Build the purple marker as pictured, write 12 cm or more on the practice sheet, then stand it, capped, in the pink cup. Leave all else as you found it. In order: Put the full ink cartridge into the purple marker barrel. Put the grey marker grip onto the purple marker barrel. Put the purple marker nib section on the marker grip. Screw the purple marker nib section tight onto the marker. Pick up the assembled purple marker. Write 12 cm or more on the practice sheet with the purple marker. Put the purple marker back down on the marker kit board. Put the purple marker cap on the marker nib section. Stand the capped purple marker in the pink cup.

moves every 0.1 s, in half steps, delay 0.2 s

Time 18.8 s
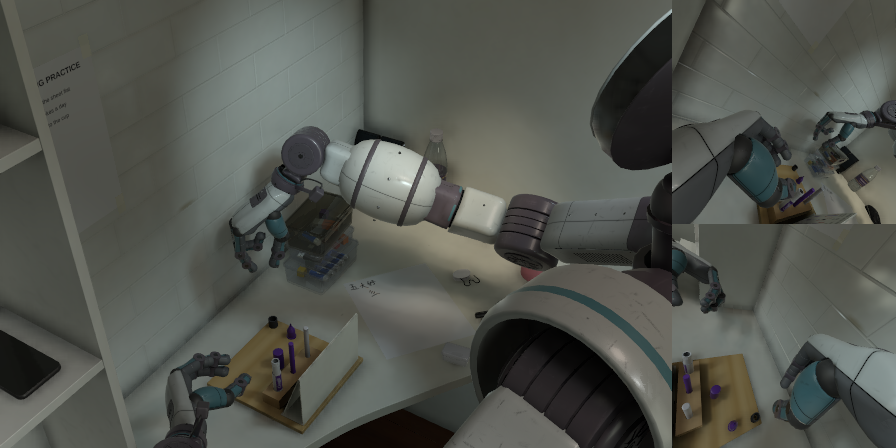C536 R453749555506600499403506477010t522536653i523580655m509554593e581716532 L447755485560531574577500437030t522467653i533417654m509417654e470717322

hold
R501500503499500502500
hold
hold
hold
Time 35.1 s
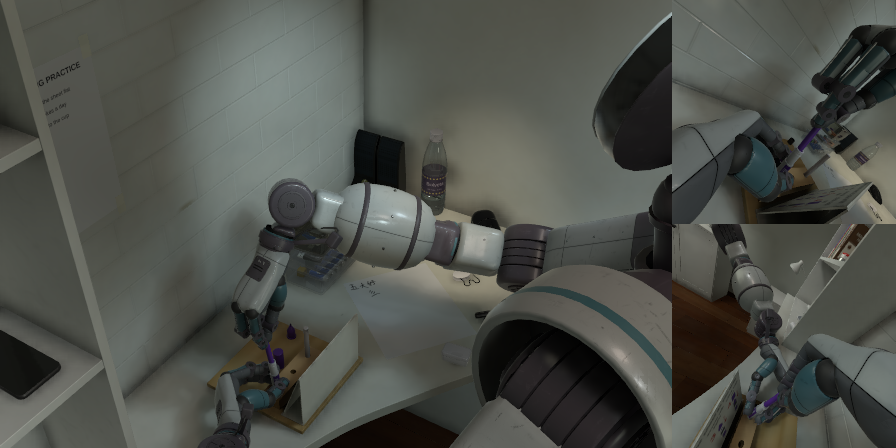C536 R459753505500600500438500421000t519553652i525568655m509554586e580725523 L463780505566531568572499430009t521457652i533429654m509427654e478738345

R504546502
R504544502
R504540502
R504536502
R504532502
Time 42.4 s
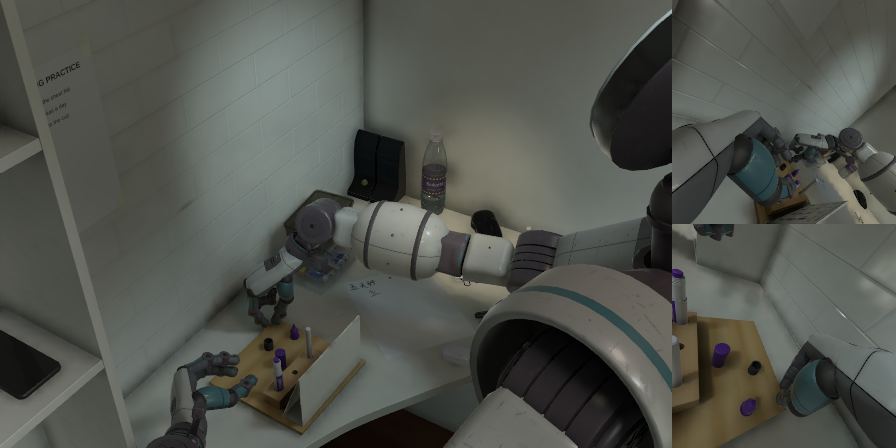C536 R456787556500600500402500481000t521551653i523578655m509553590e585729523 L451755485567531568571500430028t521466653i534418655m509418655e469718324

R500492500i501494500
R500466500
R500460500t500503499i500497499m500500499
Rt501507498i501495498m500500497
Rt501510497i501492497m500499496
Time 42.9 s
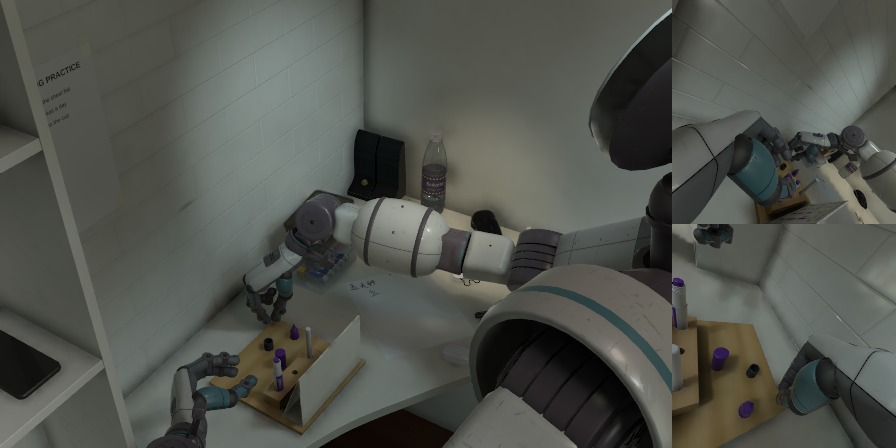C536 R456782556500600501402500481000t521552653i524571655m509554593e586728524 L450755485567530568571500430028t521466653i534418655m509418655e469718324

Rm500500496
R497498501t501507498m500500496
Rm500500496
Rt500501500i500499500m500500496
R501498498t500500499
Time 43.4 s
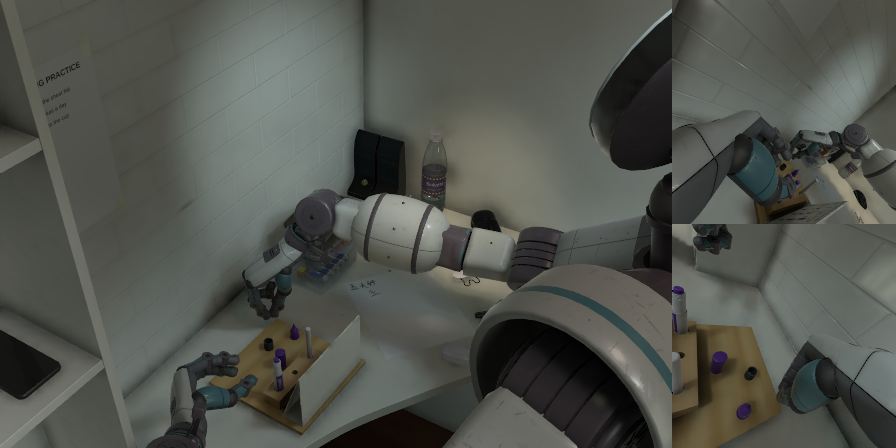C536 R456782556500600500402500481000t521555652i524570654m509554587e586728524 L451755485567530568571500430028t521466653i534418655m509418655e469718324

R500492491t500494500i500503500m500500501 L498502499500498500500
R499486484t500485501i499509500m500501504 L497506496500496500500
R497484479t500479501i498513500m500501505 L498508495500494500500
R499486475500498500500i498511500m500501505 L498508495
R500492473500496500500t500490500 L495506496500496500500
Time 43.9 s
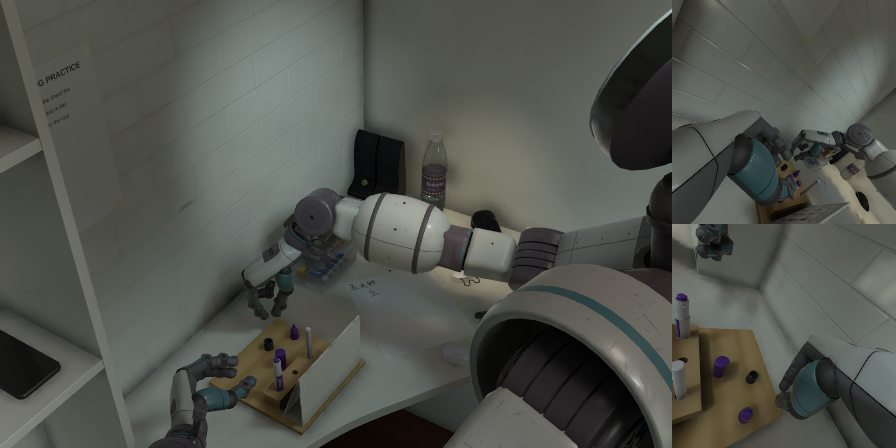C536 R456779553500600500402500481005t521541653i523579655m509555588e587729524 L450756484565531569573500432028t521466653i534418655m509418655e470719324

R498496472500496500500m499500503 L495506496500494500500
R495500473498496499500 L497508496500494500500
R496500471498494499500 L498508495500494500500
R498500472500494500500 L497508496500494500500
R498500472500494500500 L497506496
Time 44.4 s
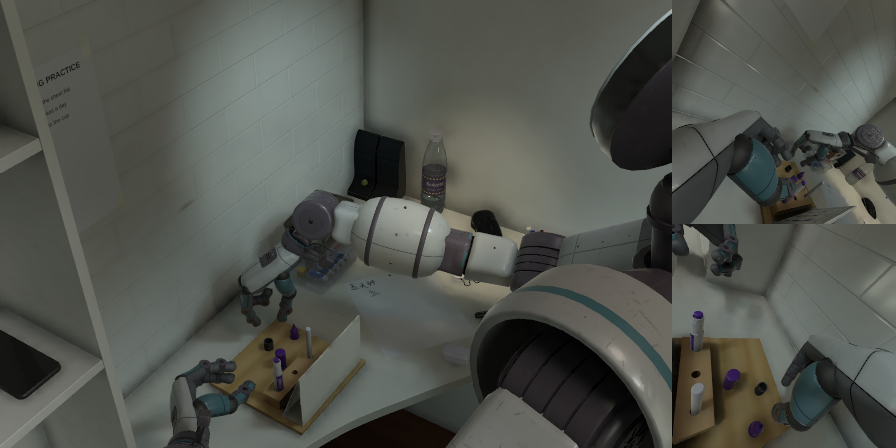C536 R455778546500600500403500477018t521532653i523585655m508555592e587730523 L449758483562531572576500435028t521466653i534418655m509418655e472719322

R497500474500494500500 L499504497499498502500
R498500477500494500500
R499502484
hold
hold
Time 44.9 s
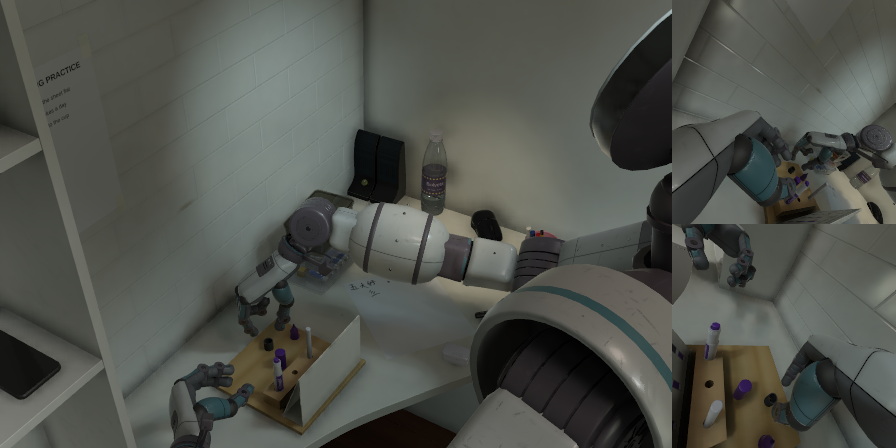C536 R455778540500600500404500473018t521532653i523585655m508555592e587731522 L449759483560531574577500437028t521466653i534418655m509418655e472719321

hold
hold
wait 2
R502520501
R504540500
R505546498
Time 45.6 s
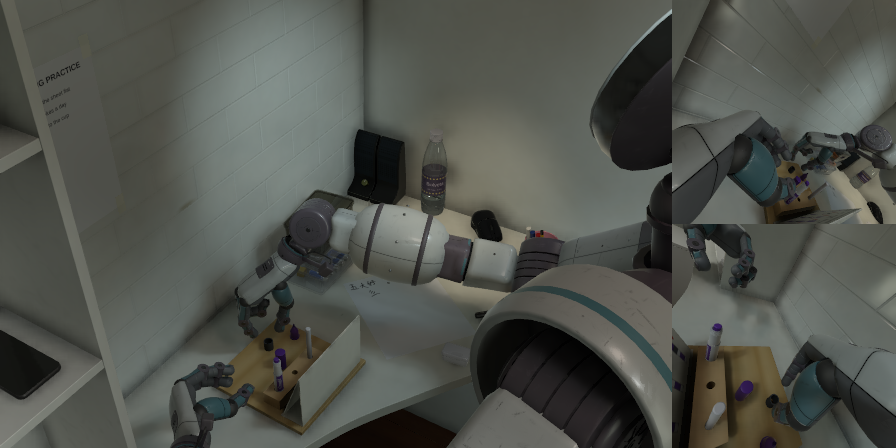C536 R454779539500600500404500473018t521532653i523585655m508555592e587732521 L449759483560531574577500437028t521466653i534418655m509418655e472719321

R500532500499500502500
R497516501
hold
R500500500
Rt500503500i500499500
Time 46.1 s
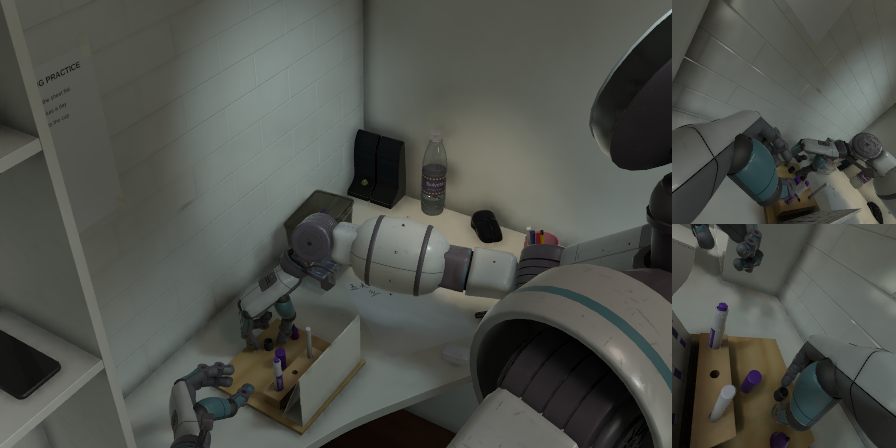C536 R455787539500600500404500473018t521532653i523585655m508555592e587734519 L449759483560531574577500437028t521466653i534418655m509418655e472719321

Rt500506500i500496500
Rt500506500
Rt500505500i500496500m500500501
Rt500505500i500496500
Rt500504500i500496500
Rt500505500i500496500
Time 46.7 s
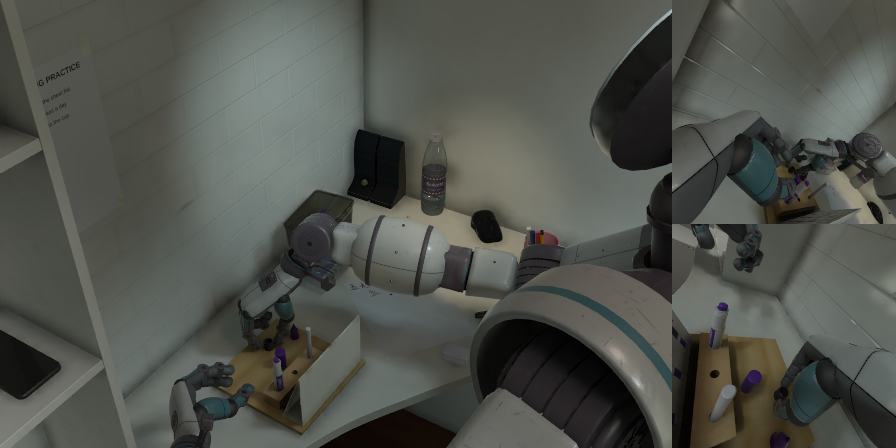C536 R455787539500600500404500473009t521538653i523581655m508555593e587734519 L449759483560531574577500437028t521466653i534418655m509418655e472719321

Rt500505500i501495500
Rt500502499i500497499m500500499
Rt501505498i501494498m500500497
Rt501509497i501491497m500499496
Rm500500496
Rm500500496
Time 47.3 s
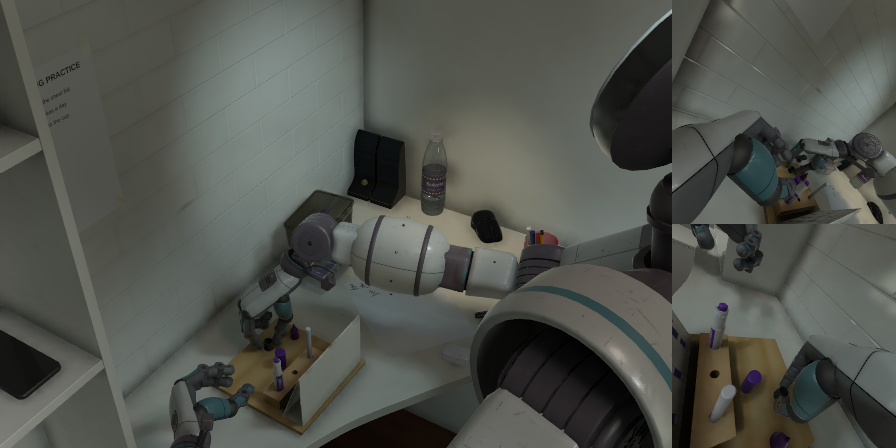C536 R455787539500600500404500473004t521541653i523577655m508555592e587734519 L449759483560531574577500437028t521466653i534418655m509418655e472719321

Rm500500496
Rm500500496
hold
Rm500500496
R500496500
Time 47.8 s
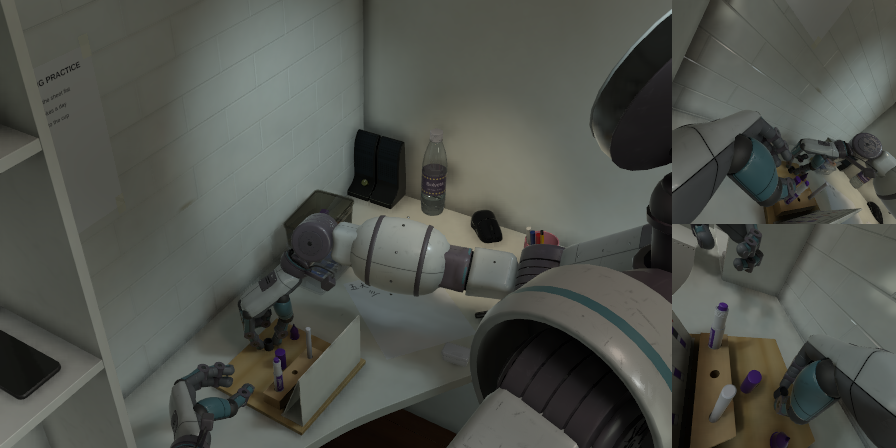C536 R455787539500600500404500473003t521542653i524577655m508555585e587734519 L449759483560531574577500437028t521466653i534418655m509418655e472719321

R500474500m500500496
R500448500
R500426500500494500500m500501497
R500418500500486500500
R500408500498478499500
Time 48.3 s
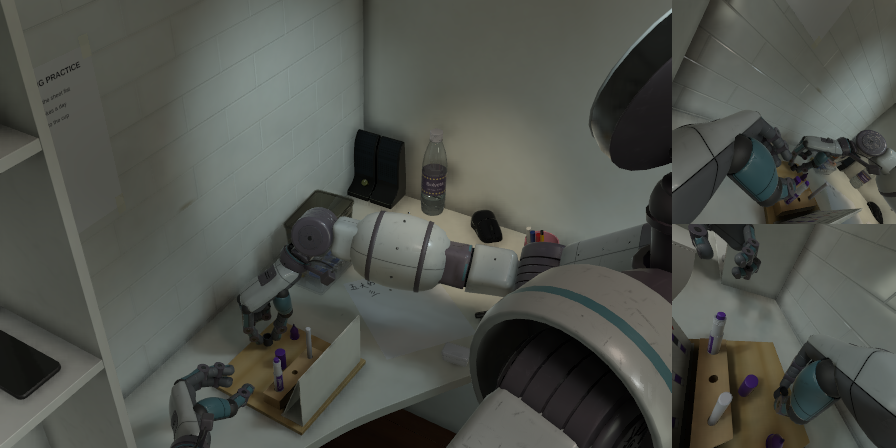C536 R455780539499600500404499473003t521542653i524577655m508555580e588732522 L449759483560531574577500437028t521466653i534418655m509418655e472719321

R500402496498474499500
R504416478499470497500
R511438454501466498500
R515466427498464499500
R521488410498464499500
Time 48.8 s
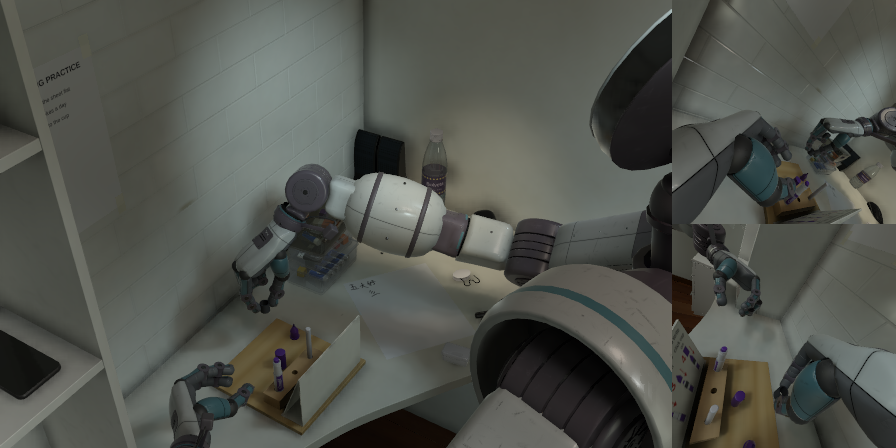C536 R455759538500600500411500455004t521542653i524577655m508556579e585724527 L449759483560531574577500437028t521466653i534418655m509418655e472719321

R525502399497464501500
R524506400496464503500
R520514414495470502500
R516520430496476500500
R508516460496486498500
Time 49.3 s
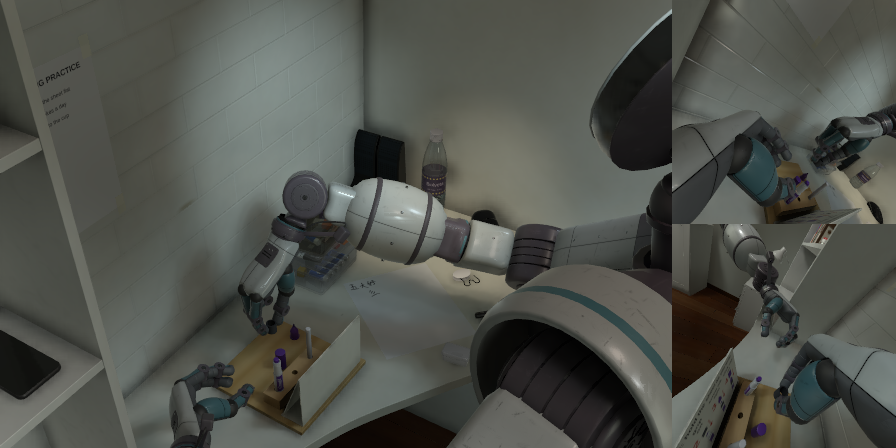C536 R461755513498600499432498427004t521542653i524577655m508556579e585728524 L449759483560531574577500437028t521466653i534418655m509418655e472719321

R503506486
hold
hold
hold
hold
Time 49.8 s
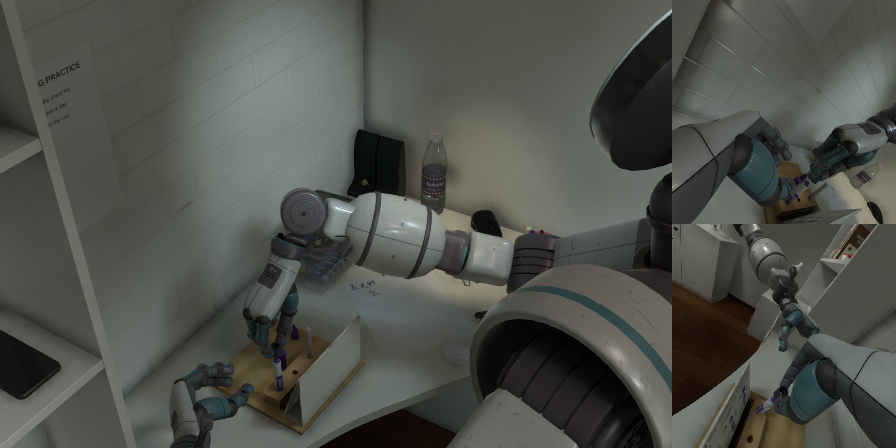C536 R463757506498600498438497421004t521542653i524577655m508556579e585729522 L449759483560531574577500437028t521466653i534418655m509418655e472719321

hold
R499504502499500502500
R499508502501500503500
R501512503501500503500
R500510500501500503500
hold
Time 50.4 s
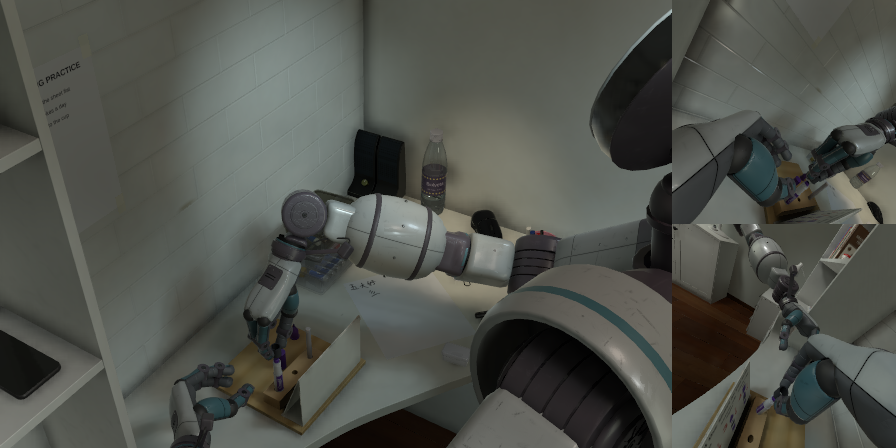C536 R463758506497600498438497421004t521542653i524577655m508556579e585730522 L449759483560531574577500437028t521466653i534418655m509418655e472719321

hold
hold
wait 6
R501508503
R501516503
R502518501
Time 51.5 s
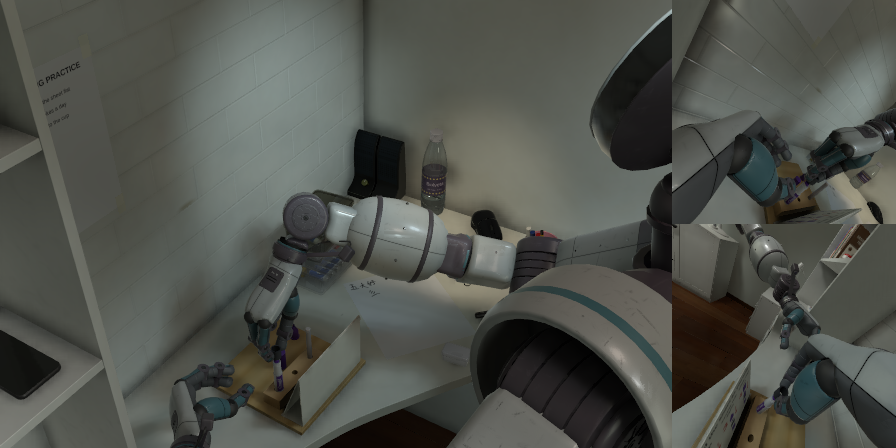C536 R463759506496600498438496422004t521542653i524577655m508556579e586731522 L449759483560531574577500437028t521466653i534418655m509418655e472719321

R501512498
R500510500
R500512500
hold
hold
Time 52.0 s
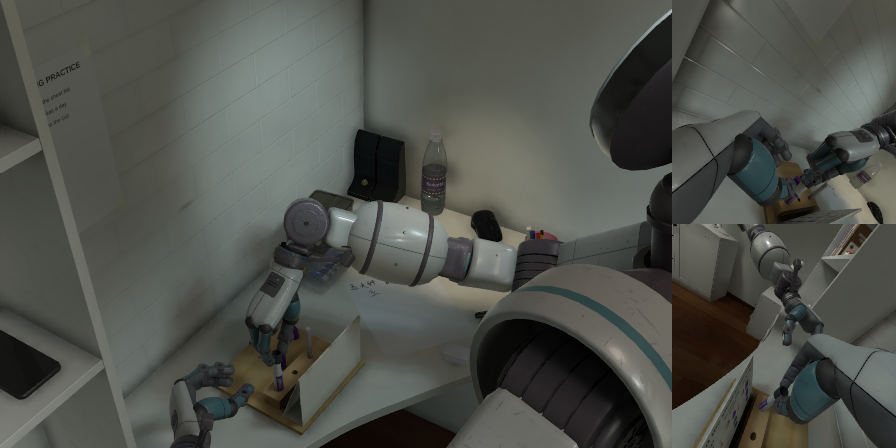C536 R463763506496600498438496422004t521542653i524576655m508556579e587732521 L449759483560531574577500437028t521466653i534418655m509418655e472719321

R500508500
hold
hold
R500500500t502509497
R500494500
R500488500
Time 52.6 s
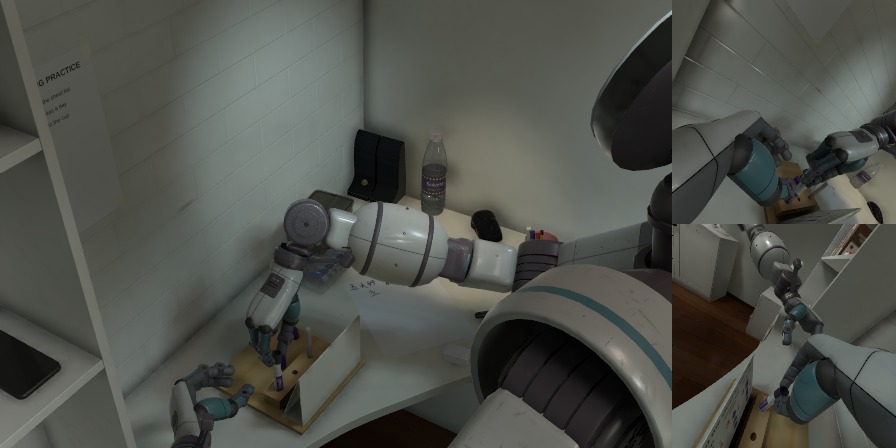C536 R463763506496600498438496422004t521542653i524576654m508556579e587732521 L449759483560531574577500437028t521466653i534418655m509418655e472719321

R500484500
R500486500
hold
hold
hold
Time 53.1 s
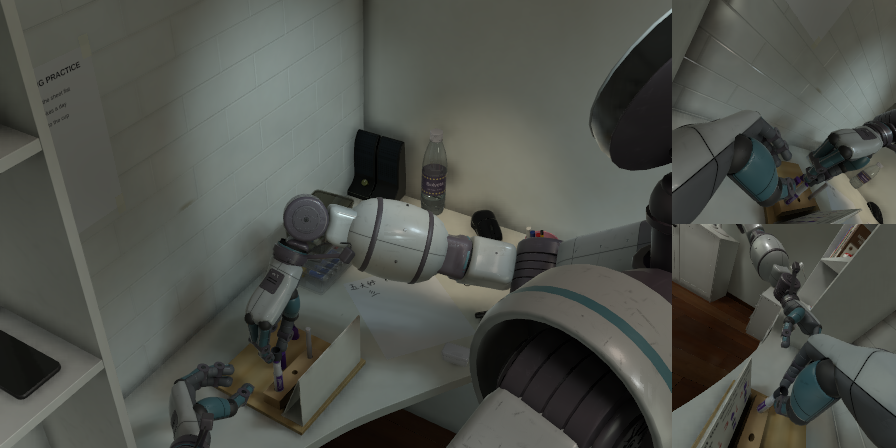C536 R463760506496600498438496422003t522542653i524577655m508556579e586731522 L449759483560531574577500437028t521466653i534418655m509418655e472719321

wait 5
R500506500
R500510500
R501512498
R500512500
R500512500
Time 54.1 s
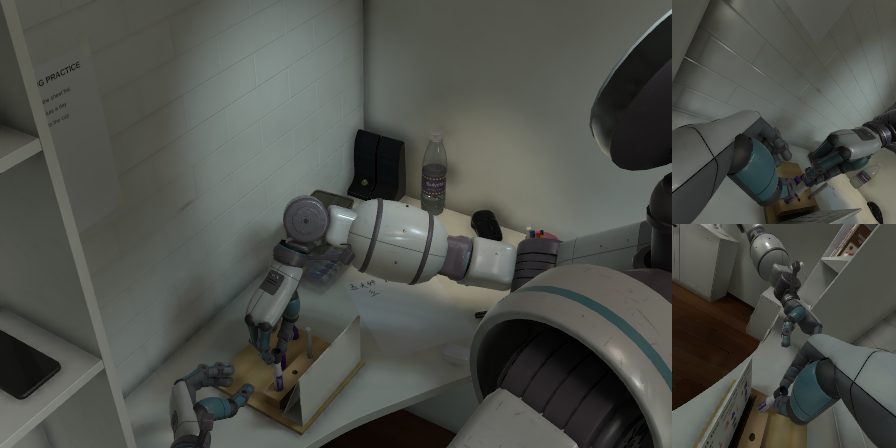C536 R463762506497600498438496422003t522542653i524577655m508556579e586731521 L449759483560531574577500437028t521466653i534418655m509418655e472719321

R500510500
R501508498
hold
hold
hold
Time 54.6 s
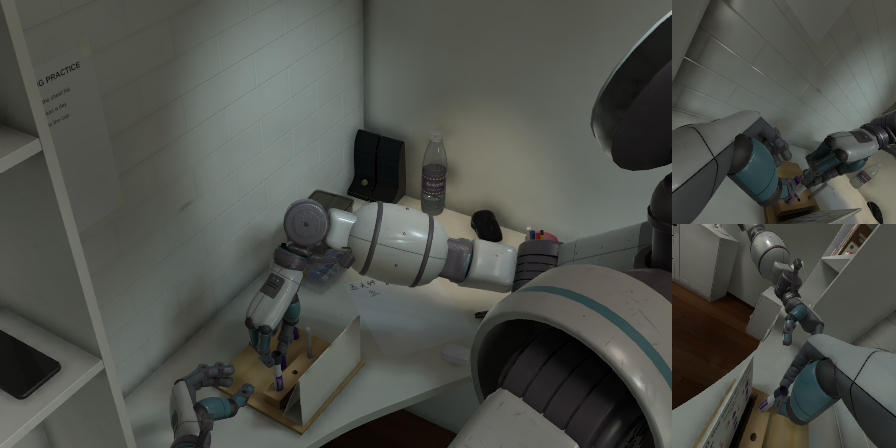C536 R463763506496600498438496422003t522542653i524576654m508556579e587732521 L449759483560531574577500437028t521466653i534418655m509418655e472719321

R499508502t501513496i502487496m500500501
R499510502t502517495i503483495
R500514500t502518495
R502518501m500500499
R502524501
R502528501
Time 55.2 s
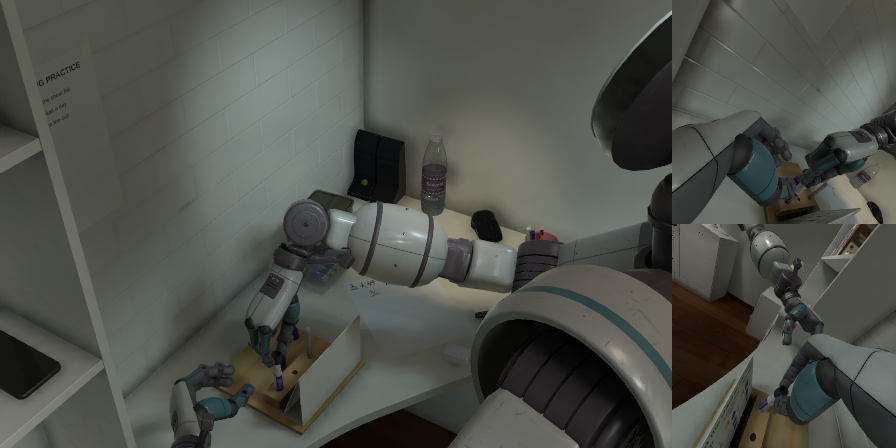C536 R463763506496600498438496422002t522543653i524576654m508556579e587732521 L449759483560531574577500437028t521466653i534418655m509418655e472719321

hold
hold
R503514499
R503514499
Rt503510497i501489497
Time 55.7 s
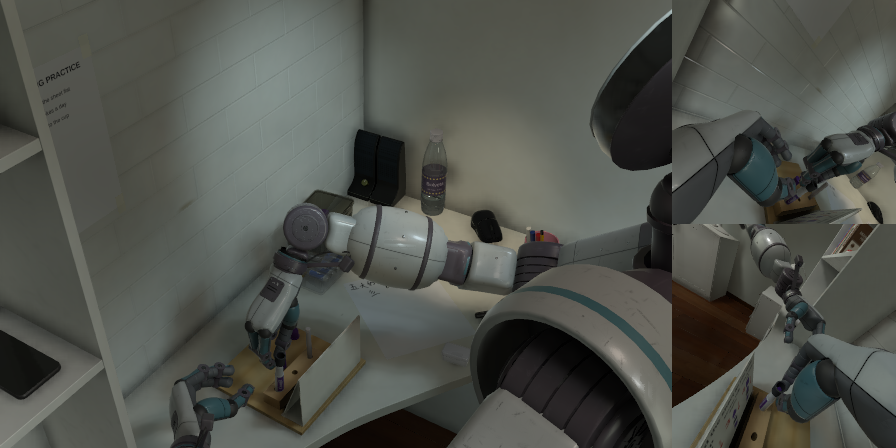C536 R463765506496600498438496422000t520547652i524573654m508556578e587732520 L449759483560531574577500437028t521466653i534418655m509418655e472719321

R503508499t501503499i500496499
R503502499t500499500i500501500
R503500499
R503502499t500499500i500501500
Ri500501500
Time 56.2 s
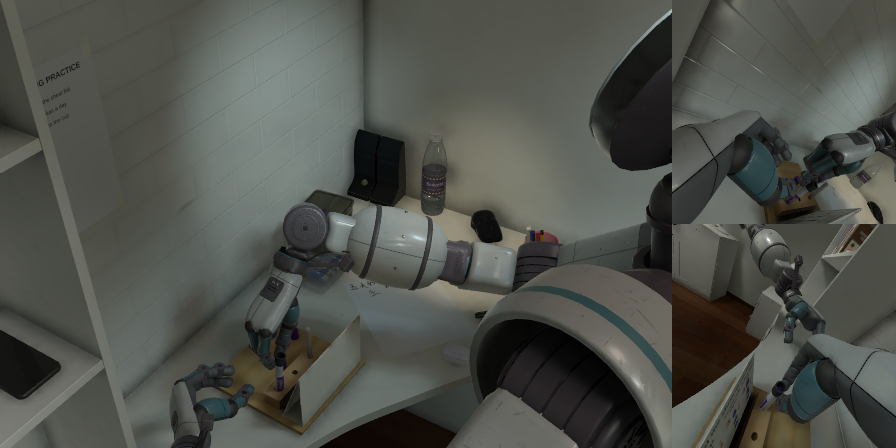C536 R463765506496600498438496422000t520545652i524574654m508556578e587732520 L449759483560531574577500437028t521466653i534418655m509418655e472719321

Rt501497500i500503500
Rt501490500i499508500m500498503
Rt502484500i498513500m500499505
Rt501487501i498510501m500499510
Rt500494501i499504501m500500510
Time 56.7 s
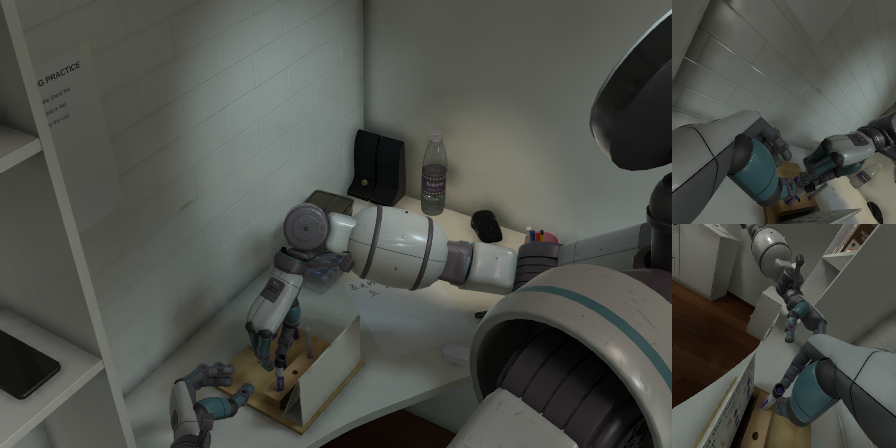C536 R463765506496600498438496422012t521536652i523582654m508554581e587732520 L449759483560531574577500437028t521466653i534418655m509418655e472719321

Rt500499501m500501508
Rm500500503
Rm500500503
Rm500500502
hold
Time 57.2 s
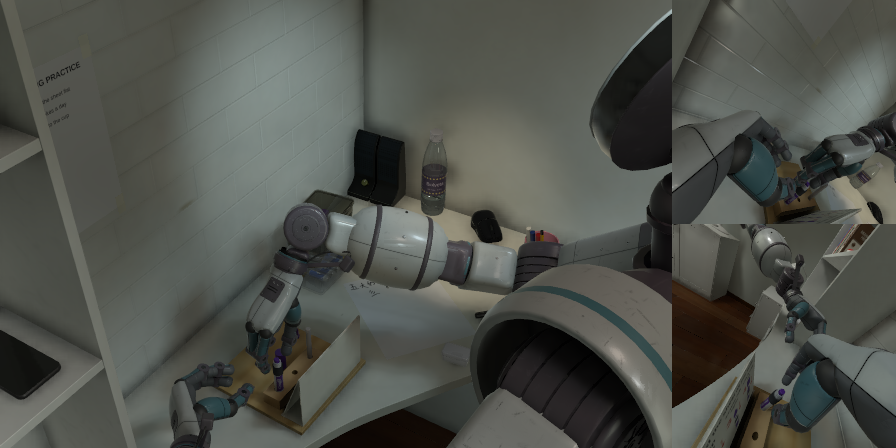C536 R463765506496600498438496422020t521530653i522587655m509554591e587732520 L449759483560531574577500437028t521466653i534418655m509418655e472719321

hold
hold
hold
R501508498t500503500i500495500
R501516498i501496499
R503522499t501507499i501492499m500500497
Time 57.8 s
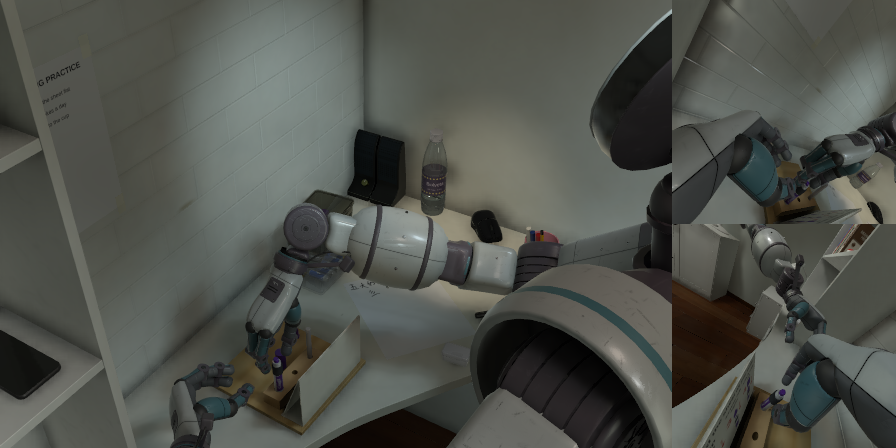C536 R463766506496600498438496422019t521531653i522586655m509554593e587733520 L449759483560531574577500437028t521466653i534418655m509418655e472719321

R503520499t500502500i500499500m500500501
R501512498t500502500i500497500m499500500
Rt500499500i500502500m500500502
R500500500t500499500i500501500
Rt500502500i500497500
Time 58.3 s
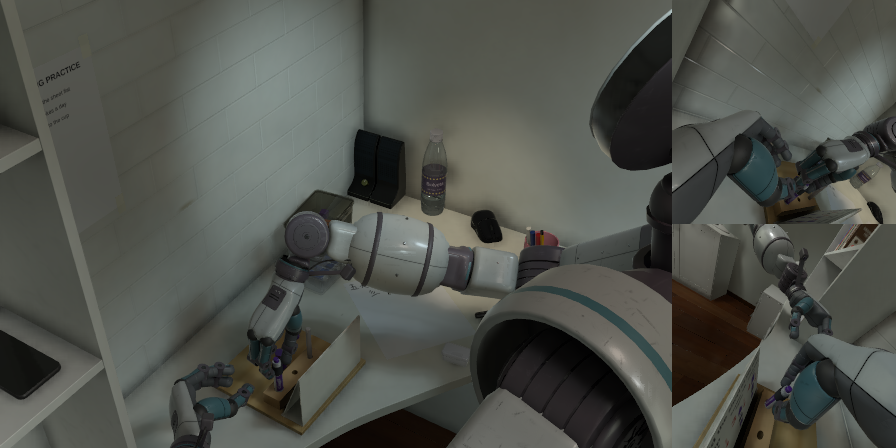C536 R463769506497600498438496422012t522535653i523581655m508554592e588734519 L449759483560531574577500437028t521466653i534418655m509418655e472719321

Rt500504500
Ri500496500
Rt500504500i501496500
Rt500504500i501496500
Ri501496500
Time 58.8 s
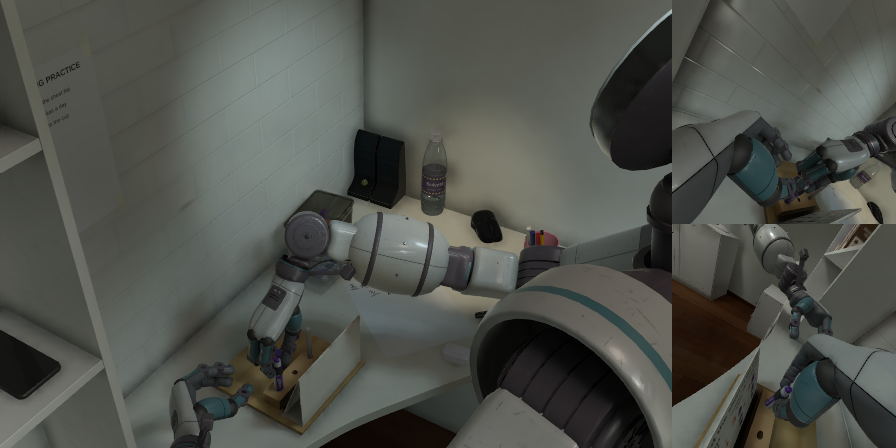C536 R463769506496600498438496422007t522538653i523577655m509554593e588734519 L449759483560531574577500437028t521466653i534418655m509418655e472719321

Rt500501499i500498499
Rt500504498i500495498m500500497
Rt501508497i501492497m500499496
hold
R500502500m500500496
R500504500m500500496
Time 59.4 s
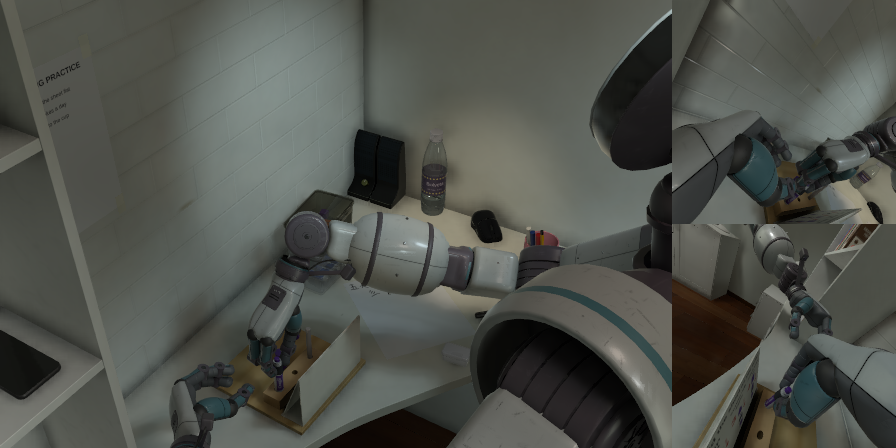C536 R463769506496600498438496422004t522540652i524575654m509554591e588734519 L449759483560531574577500437028t521466653i534418655m509418655e472719321

R500504500m500500496
R500504500m500500496
hold
Rm500500496
hold
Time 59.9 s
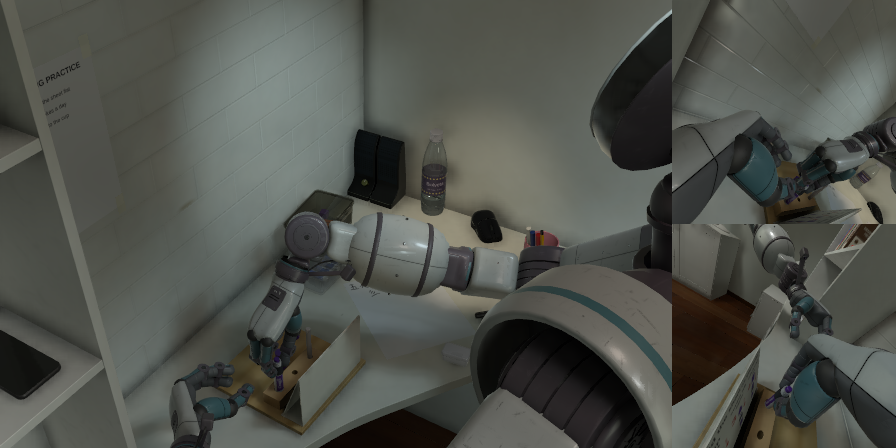C536 R463770506496600498438496422004t522540652i524575654m509554585e588734519 L449759483560531574577500437028t521466653i534418655m509418655e472719321

R500502500t500503499i500496499m500500499
R500500500t500499500i500499500m500500502
Ri500501500
hold
R500486500t500499500i500501500
R500460500i500501500
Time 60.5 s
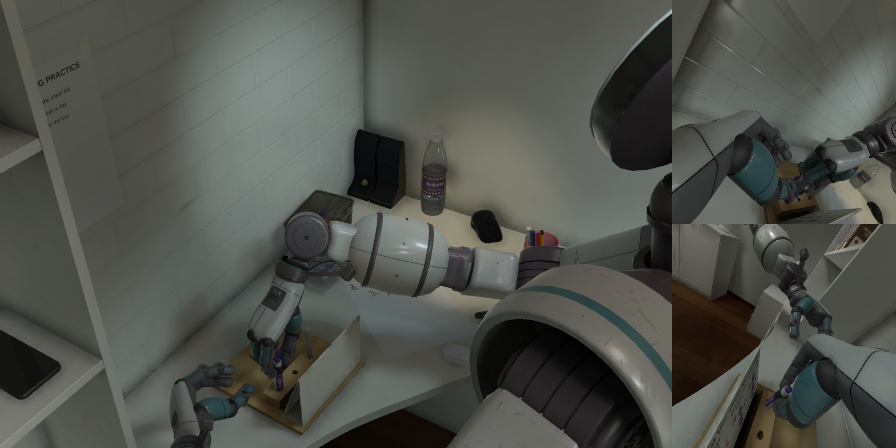C536 R463770506496600498438496422006t522539652i524576654m509554583e588734519 L449759483560531574577500437028t521466653i534418655m509418655e472719321

R500442509t500495500i499505500m500500501
R503442526501500498500t500494500i499506500m500500503
R505450545502500496500i499506500m500501505
R504456564503500495500t500497501m500501505
R505470558503500495500m500501504
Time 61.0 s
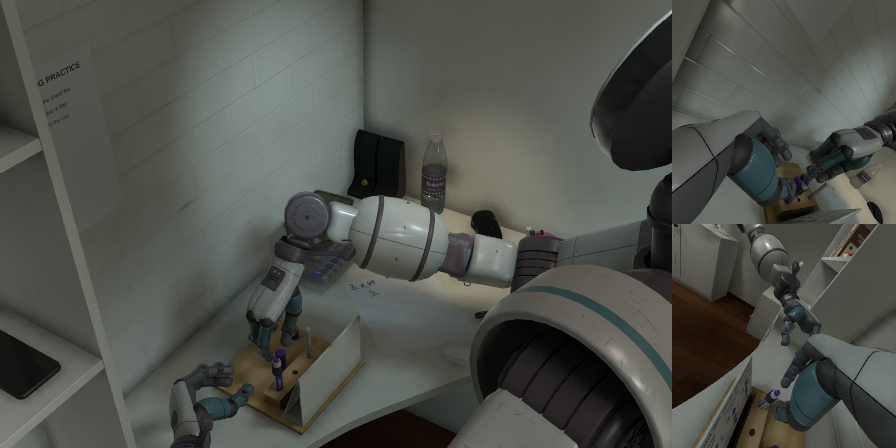C536 R464759509497600499438497421013t522534652i523582654m509554585e587731522 L449759483560531574577500437028t521466653i534418655m509418655e472719321

R503486530502500496500
Rm500500503
R499500497
hold
Rm500500501
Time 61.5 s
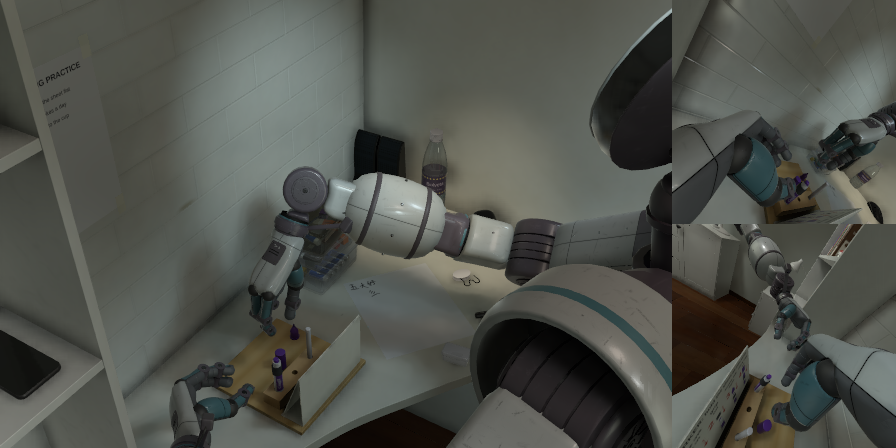C536 R465753518500600500438500421017t522532653i523584654m509555591e585725527 L449759483560531574577500437028t521466653i534418655m509418655e472719321

Ri500501500
Rt500495501i500507502m499500506
Rt499482503i500522503m498506528
Rt500466501i507535501m498533552
Rt500464498i507534497m500558552
Rt501472496i507521497m502567532
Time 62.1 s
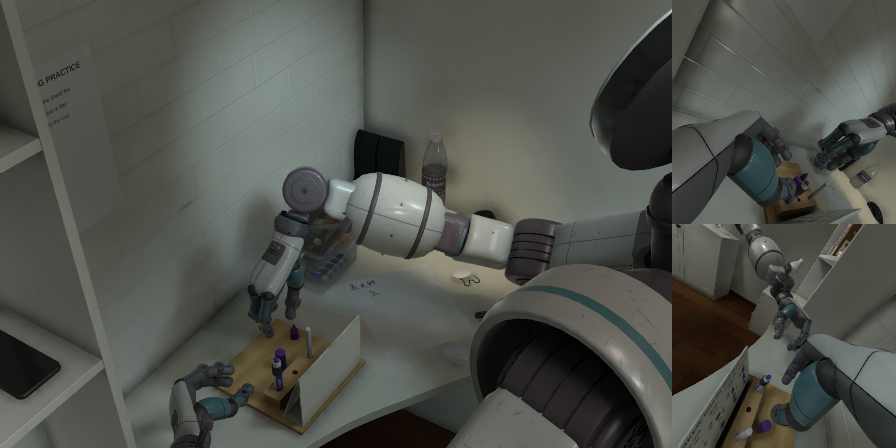C536 R465753518500600500438500421036t521521656i523600657m507556611e585725527 L449759483560531574577500437028t521466653i534418655m509418655e472719321

Ri506511497m502541509
Rm501523501
hold
Ri501504499
R501500503t500501500i500502499m500497500
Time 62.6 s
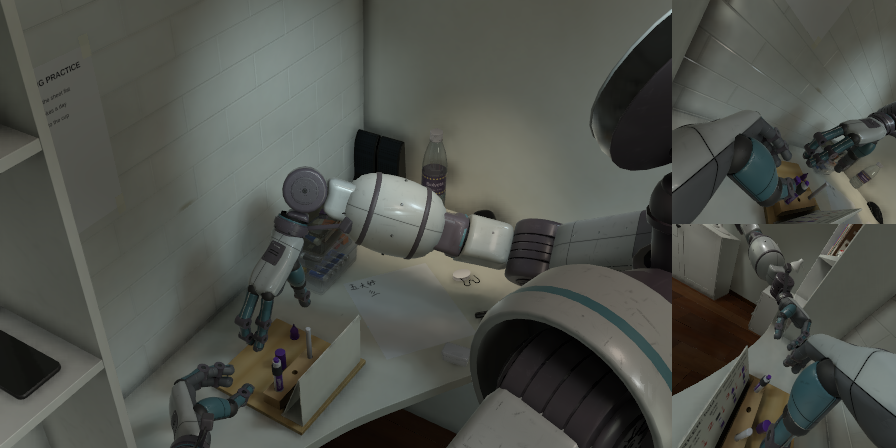C536 R465753518500600500438500421118t522487652i533626655m509625654e585725527 L449759483560531574577500437028t521466653i534418655m509418655e472719321

R503502517500502500500t500504501i500498499m500493499
R504502533500506500500t500508501i500493500m500490500
R504502542500508500500t500510501i500492499m500489500
R506502543500508500500t499511500i500491499m500489500
R506502543500506500500t499510500i500491500m500489500
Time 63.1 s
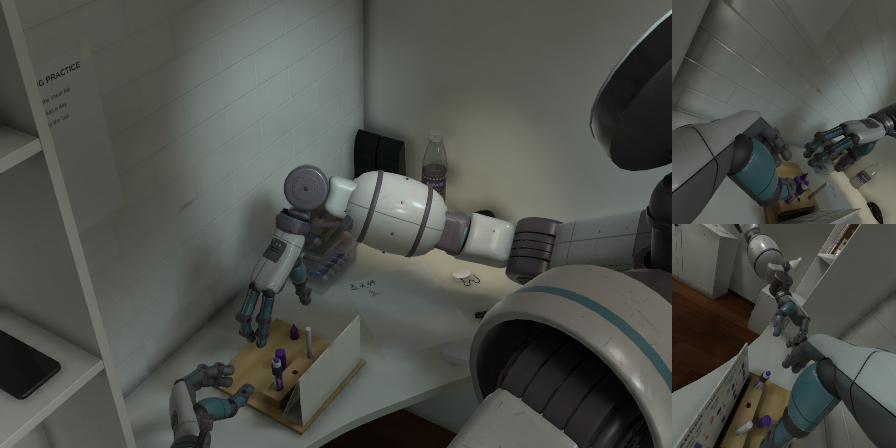C536 R465754522500600500436500423108t522493653i533620655m509622654e586724528 L449759483560531574577500437028t521466653i534418655m509418655e472719321

R504504542500506500500t499510500i500490500m500489500
R505504540500508500500t500511500i500489500m500489500
R505502540500508500500t500511500i500489500m500489500
R504502542500506500500t500511500i500489500m500489500
R504502542502506501500t500510500i500489500m500489500
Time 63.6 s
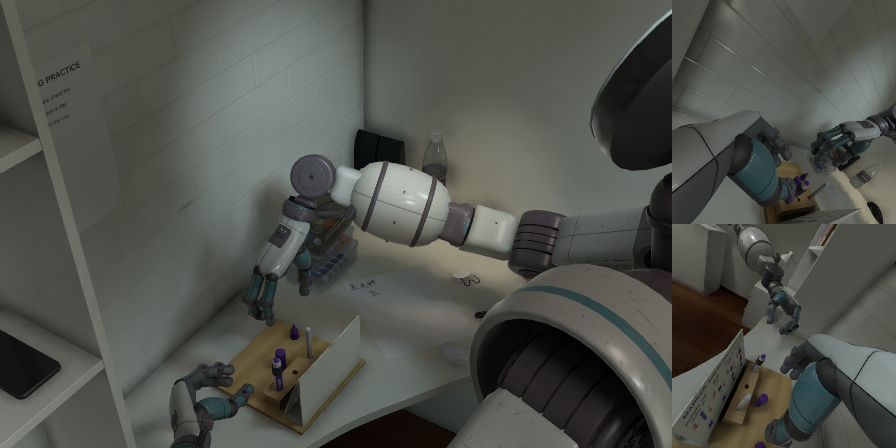C536 R467755533500600500431500427074t521509653i533604655m509604654e588722531 L449759483560531574577500437028t521466653i534418655m509418655e472719321

R505504540502508501500t500510500i500489500m500489500
R505508540500508500500t500509500i500489500m500489500
R505518536500506500500t500509500i500494500m500494500
R504532529500504500500t500510500i500495500m500495500
R503546517t501500500i500498500m500499500
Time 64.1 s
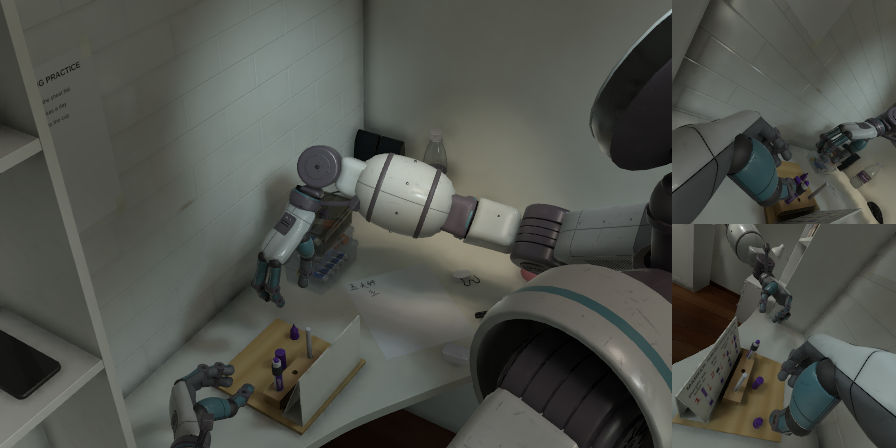C536 R468756544500600500427500432042t521524653i533587655m509587654e589720533 L449759483560531574577500437028t521466653i534418655m509418655e472719321

R501552507502502501500t501503499i500495499m500496499
R500554500t500501500i500498500m500498500
R501556498t500505500e502510492
R501556498t499500500i500501500m500501500e500508491
R500552500t500503500i500498500m500498500e498510490
